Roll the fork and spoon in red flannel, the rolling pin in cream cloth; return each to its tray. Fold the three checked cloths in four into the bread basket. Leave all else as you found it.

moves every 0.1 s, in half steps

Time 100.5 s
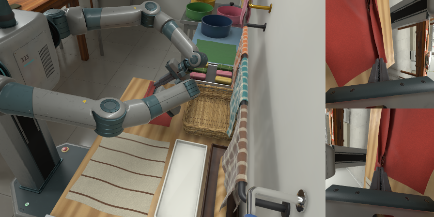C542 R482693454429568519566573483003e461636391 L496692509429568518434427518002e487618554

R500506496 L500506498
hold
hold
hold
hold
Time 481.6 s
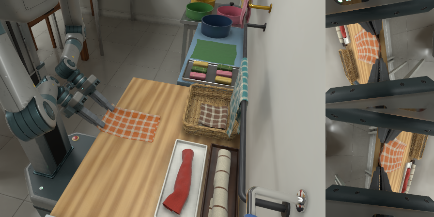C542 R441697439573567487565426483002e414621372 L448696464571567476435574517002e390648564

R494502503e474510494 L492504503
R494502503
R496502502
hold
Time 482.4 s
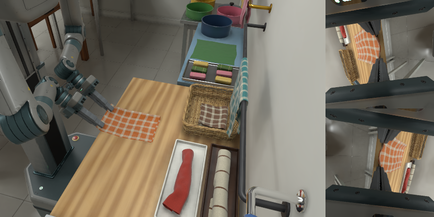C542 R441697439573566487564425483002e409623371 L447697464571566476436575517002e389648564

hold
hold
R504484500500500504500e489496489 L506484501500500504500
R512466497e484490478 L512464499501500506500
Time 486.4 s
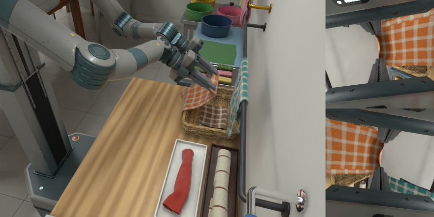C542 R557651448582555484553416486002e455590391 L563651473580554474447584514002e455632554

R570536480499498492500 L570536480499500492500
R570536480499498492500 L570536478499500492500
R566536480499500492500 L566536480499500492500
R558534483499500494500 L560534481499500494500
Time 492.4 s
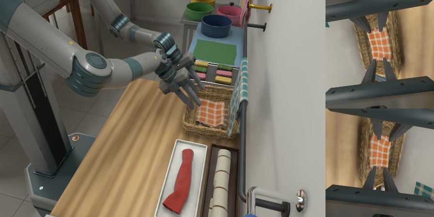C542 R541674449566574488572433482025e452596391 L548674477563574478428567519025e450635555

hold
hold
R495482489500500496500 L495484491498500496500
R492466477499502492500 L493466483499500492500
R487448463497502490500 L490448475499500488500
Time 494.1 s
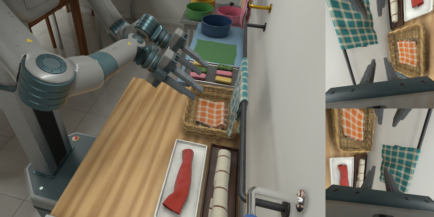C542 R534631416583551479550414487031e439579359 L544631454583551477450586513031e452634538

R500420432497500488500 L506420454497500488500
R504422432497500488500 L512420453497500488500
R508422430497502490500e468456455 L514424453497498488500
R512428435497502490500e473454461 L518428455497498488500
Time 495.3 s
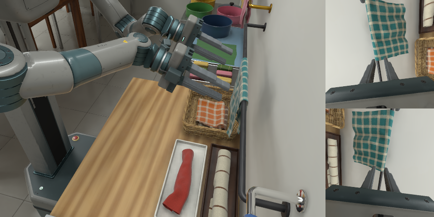C542 R547606385591534476533406491031e426565342 L559605432591533476468594509031e464622517

R545490470 L546490476
R528492484498500496500 L527494486
Re508496505
hold
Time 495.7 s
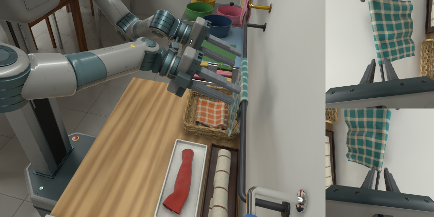C542 R552605381592531476530405492031e427565343 L564605429592531476470595508031e466619515

hold
L498498504500500498500
L500498504
hold
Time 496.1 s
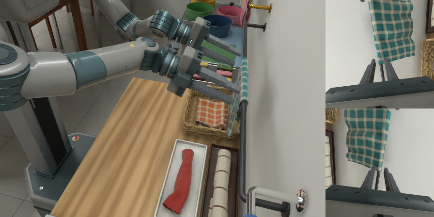C542 R552605381592531476530405492031e427565343 L564605429592531476470595508031e466619515

hold
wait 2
R497496506 L497496506
hold
hold
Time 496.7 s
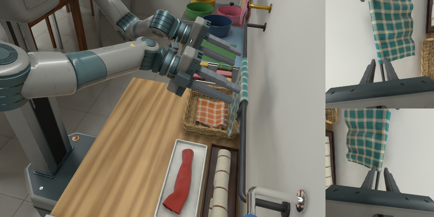C542 R552605382592531476530405492031e428565343 L564605430592531476470595508031e466619515

hold
R506500503 L506500505
R512502501 L514504505
R518506500 L520506506
R520508498 L522508504
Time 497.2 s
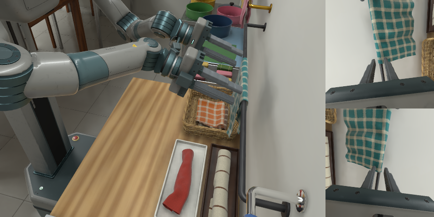C542 R553605382592531476530405492031e429565344 L566605430592531476470595508031e467618515

R520508498 L520510502
R518506498 L518508500
R512506499 L512506499
R508506501 L508504501
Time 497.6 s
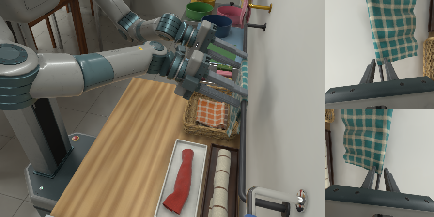C542 R557607381592531476530405492031e430566346 L570607430592531476470595508031e468617515

R502506502 L502504502
R498504502 L500506504
R496504504 L496506504
R496504504 L496504504
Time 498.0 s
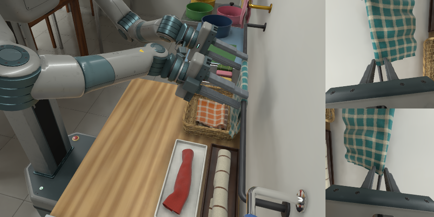C542 R558609381592531476530405492031e430567346 L570609430592531476470595508031e468617515

hold
hold
L498500504
hold
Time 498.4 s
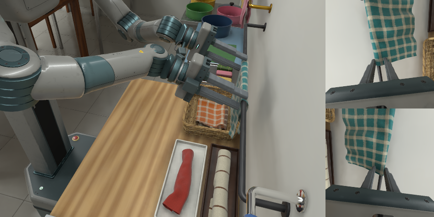C542 R558609381592531476530405492031e430568346 L570609430592531476471595508031e467618515

L498502504
hold
R498498504500500500500
hold
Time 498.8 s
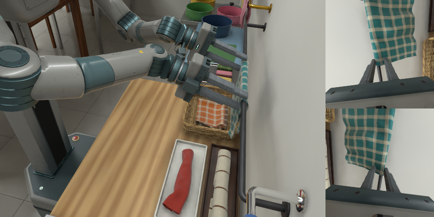C542 R558609381592531476530405492031e430568346 L570609430592530476471595508031e467618515

hold
hold
hold
L500502502
R498500502 L504504502
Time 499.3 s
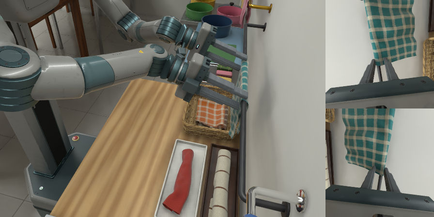C542 R558609381592531476530405492031e430568346 L570609430592530476471595508031e467618515

R500500502 L506504501
L508506501
R502500502 L508506501
L510506501
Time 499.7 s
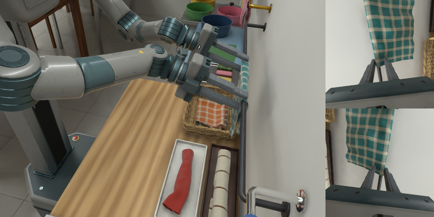C542 R558609381592531476530405492032e431568346 L571609429592530476471595508032e468617515

R502500500 L510506499
R502500500 L510506499
hold
R502500502 L504504500
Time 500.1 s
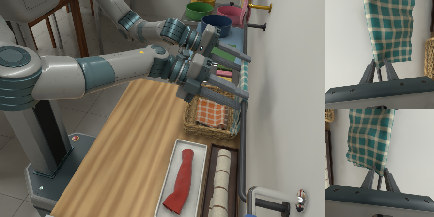C542 R558609380592531476530405492032e431568347 L573610429592530476471595508032e468616514

hold
hold
hold
hold
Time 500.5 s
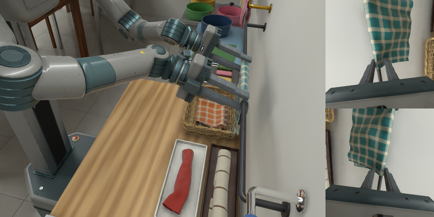C542 R559609380592531476530405492032e431568347 L574610429592530476471595508032e469616514

hold
hold
hold
hold
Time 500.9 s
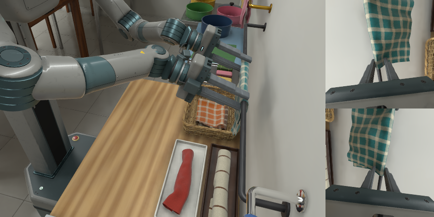C542 R559609380592531476530405492032e431568347 L574610429592530476471595508032e469616514

hold
hold
hold
hold
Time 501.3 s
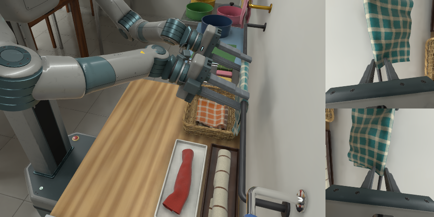C542 R559609380592531476530405492032e431568347 L574610429592530476471595508032e469616514

hold
hold
hold
hold
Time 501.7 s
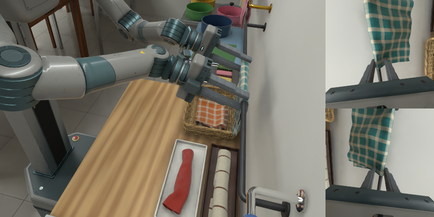C542 R559609380592531476530405492032e431568347 L574610429592530476471595508032e469616514

hold
R500500502
R502500502
R504502500
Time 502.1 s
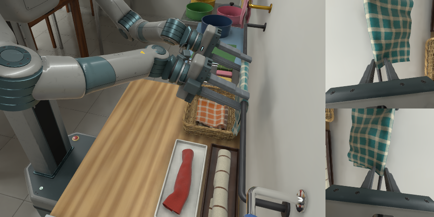C542 R559610380592531476530405492032e431568347 L574610429592530476471595508032e469616514

R504502500
hold
hold
R500500504
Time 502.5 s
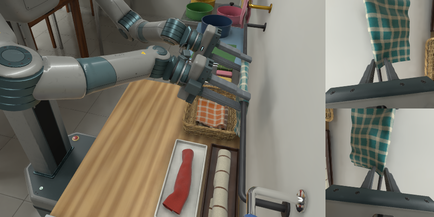C542 R559610380592531476530405492032e431568347 L574610429592530476471595508032e469616514

hold
hold
hold
R500498504500500500497 L500500502500500502497
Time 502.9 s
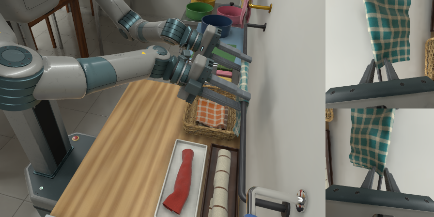C542 R560610380592531476530405492032e431568347 L574610429592530476471595508032e469616514

R500496504500500500505 L500500502500500502496
R502496504500500500505 L500498502500500502496
R502496502500500502505 L500498502500500500496
R502496502500500502505 L500496502500500500496
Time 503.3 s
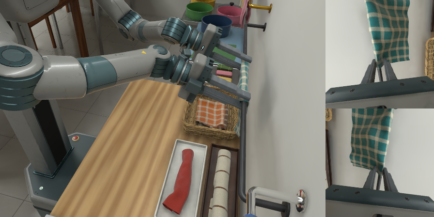C542 R560609380592530476529405492024e431568347 L574609429592530476471595508026e469616514

R500496504500500502505e508490503 L500496502500502500496
R500496504500500500505 L500496502500502502496
R500496504502500500505 L500496502500500502496
L500498502500500502496
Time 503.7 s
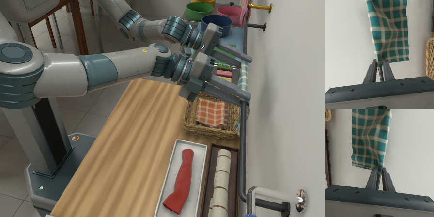C542 R560608380592530475529405492017e432567347 L574609429592530476471595508019e470615514

R498498504500498502490 L498500502500500500496
R500498504500498502492
R500498504500500500496 L498502502500500500496
R500498504500500500500
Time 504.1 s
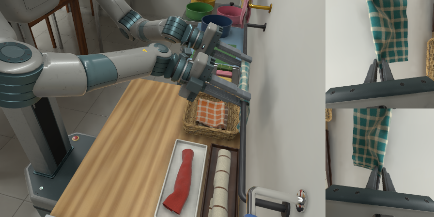C542 R560608380592531476530405492016e432566347 L575608429592530476471595508016e470615514

L498500502500500502496
hold
hold
hold
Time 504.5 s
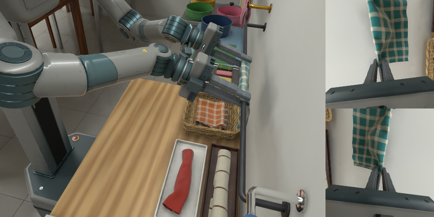C542 R560608380592531476530405492016e432566347 L575608429592531476470595508016e470615514

R500496504
hold
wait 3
R498496504 L496500504
R496494504 L492498503
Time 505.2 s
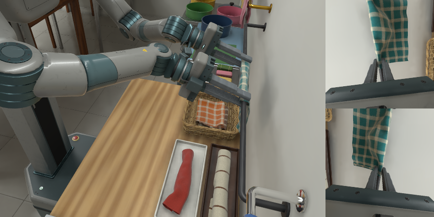C542 R560608380592531476530405492016e432566347 L575608429592531476470595508016e470615514

R491494505 L489496505
R487492507 L485496507
R485492507 L481494506
R483490507 L479494508
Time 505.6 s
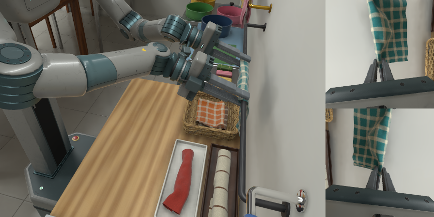C542 R559608380592531476530405492016e431566346 L574608429592531476470595508016e469616514

R481490506 L477494508
R481490506 L477494508
R481490506 L477494506
R483492507500500500505 L479494506
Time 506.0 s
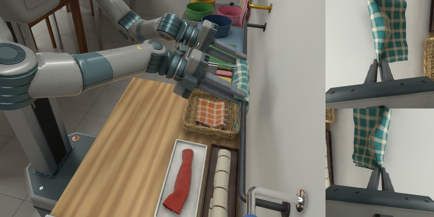C542 R556606381592531476530405492012e430566345 L570607430592530476470595508013e468617515

R485494507500500500505 L481494506500500500505
R488496505500500500505 L485494507500500500505
R488496505500500500505 L485494507500500500505
R487494507500500500505 L483492507500500500505
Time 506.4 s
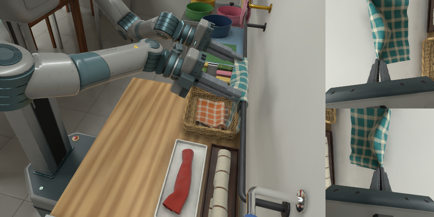C542 R554606382592531476530405492003e429566344 L567607431592531476470595508003e467618516

R485494507500500500505 L483492507500500500505
R488494505 L485492507500500500505
R490494503 L489494505
R494496503
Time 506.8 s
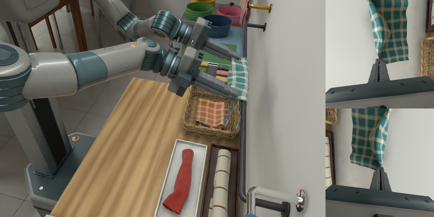C542 R553605382592531476530405492002e428565344 L565606431592531476470595508002e466619516

R496496504 L496496504
hold
hold
hold
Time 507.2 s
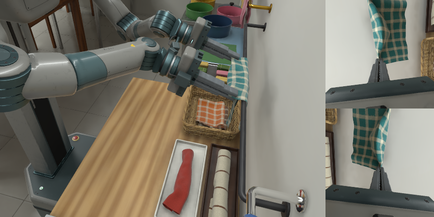C542 R552605382592531476530405492002e428565343 L565606431592531476470595508002e466619516

hold
hold
L498496502
hold
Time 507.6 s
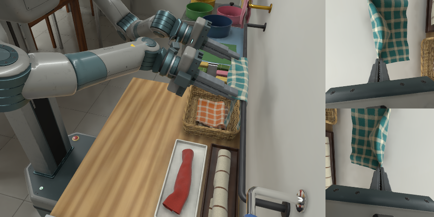C542 R552605382592531476530405492002e428565343 L565605431592531476470595508002e466619516

hold
hold
hold
hold
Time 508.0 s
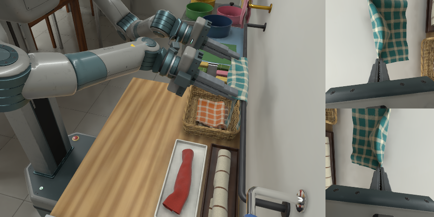C542 R552605382592531476530405492002e428565343 L565605431592531476470595508002e466619516

hold
hold
hold
hold
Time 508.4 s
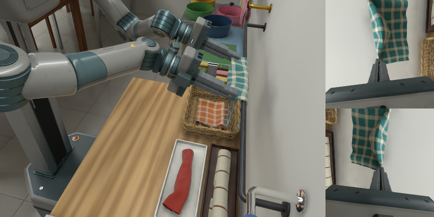C542 R552605382592531476530405492002e428565343 L565605431592531476470595508002e466619516

hold
hold
R483492509500500502490 L483492507500500502490
R469486511501500506500 L469484511501500506500
R450480516503500512500e489468485 L450478516503500510500
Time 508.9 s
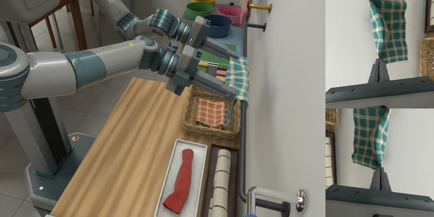C542 R550605383592533476531405492002e427565343 L563605431592532476469595508002e466620516

R440476519503500514500 L438474518505500514500
R432478520503500516500 L430476520505500516500
R430482522505500516500 L430480522504500518500
R434486520505500516500 L430486522505500516500
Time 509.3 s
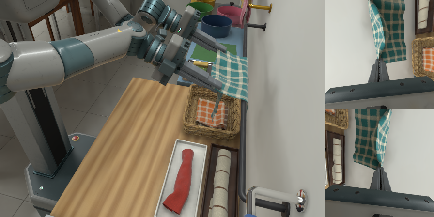C542 R539601385588541477540409490002e423559339 L552601434588541476461591511002e465620515

R436488520505500516500 L432490522505500516500
R438492520505500516500 L432494522505498516500
R436494520505500516500e491470491 L434494522505498516500
R436494522505500516500e491472491 L434494522505498516500
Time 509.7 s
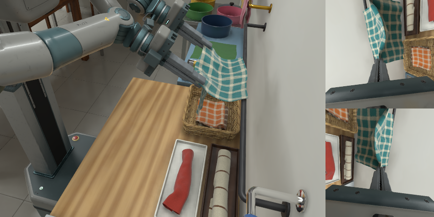C542 R529600388584550479548413487002e420555337 L541600437584550478452587513002e463621513

R434498522503500516500 L436498522505500516500
R430502524503502516500 L440502521505502514500
R425510525503506514500 L444510521505506514500
R421520527505512514500 L446520519505512512500
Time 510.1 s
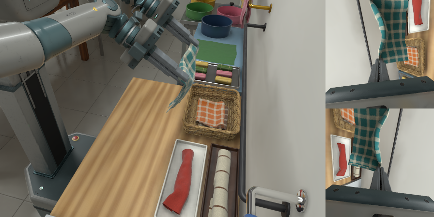C542 R517600392579558479556418485002e419552335 L530600441579558478445582516002e461622512

R419530529505518512500 L448530517505516512500
R425534527503520510500 L456534516503518510500
R438530522501518508500 L465532513501516510500
R461520515501512506500e519510514 L479520510501512506500
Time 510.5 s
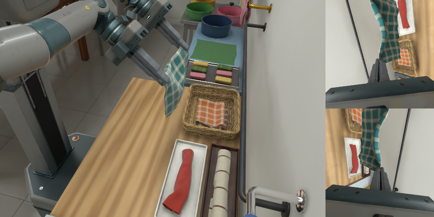C542 R504606396573563472559422477002e422556337 L522606443572563472441578523002e458626516

L489508505
hold
hold
hold
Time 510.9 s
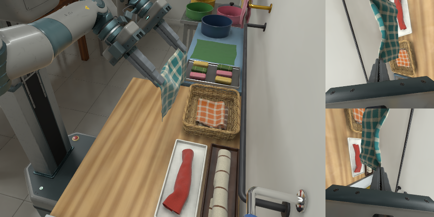C542 R502607396571564471559423475002e423556338 L521607443571564471441577525002e458627517

hold
L498498504
hold
hold
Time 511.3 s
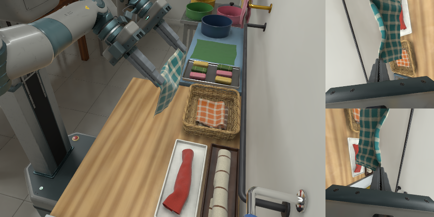C542 R502607396571564471559423475002e423556338 L521607443571564471441577525002e458627517

hold
hold
hold
hold
